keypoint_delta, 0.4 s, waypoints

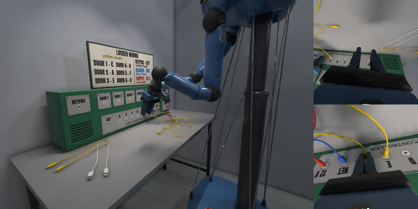R -72 256 1202, -28 94 20, -58 0 -82, 10. L -63 169 753, -34 88 33, -70 0 -72, 30. Base. Camera 1157, 0 17 99, 100 2 0

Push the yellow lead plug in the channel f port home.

R491500508492499489504499505 L500500500 B500500500
